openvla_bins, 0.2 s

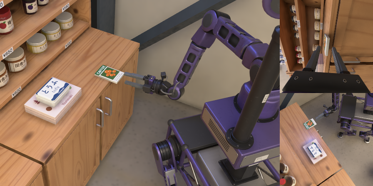R -60 -69 1639, -91 -26 33, 3 76 65, 40. Camera 1097, 8 -72 -69

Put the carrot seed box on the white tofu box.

119 129 130 134 121 136 89
